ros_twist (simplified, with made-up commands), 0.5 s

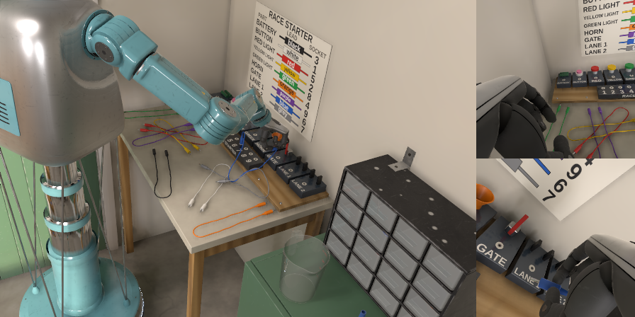R 444 -521 140, -6 -9 -99, 73 -68 1, 0, tips 18 36 106, 19 58 108, 7 45 63. L 382 113 297, -4 -50 -86, -100 8 -1, 12, tips 17 -28 107, 17 -66 108, 6 -44 74. Base. Camera -757 -979 994, 73 36 -58, 50 -86 9

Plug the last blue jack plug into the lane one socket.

right_twist: {linear: {x: 0.059, y: -0.051, z: 0.036}, angular: {x: -0.75, y: 0.38, z: 0.91}}
right_gripper: {position: 0.000}
right_thumb: {thumb_x: 0.000, thumb_y: 0.000, thumb_z: 0.000}
right_index: {index_x: 0.000, index_y: 0.000, index_z: 0.000}
right_middle: {middle_x: 0.000, middle_y: 0.000, middle_z: 0.000}
left_twist: {linear: {x: 0.000, y: 0.000, z: 0.000}, angular: {x: 0.00, y: 0.00, z: 0.00}}
left_gripper: {position: 0.012}
left_thumb: {thumb_x: 0.000, thumb_y: 0.000, thumb_z: 0.000}
left_index: {index_x: 0.000, index_y: 0.000, index_z: 0.000}
left_middle: {middle_x: 0.000, middle_y: 0.000, middle_z: 0.000}
cmd_vel: {linear: {x: 0.000, y: 0.000}, angular: {z: 0.000}}
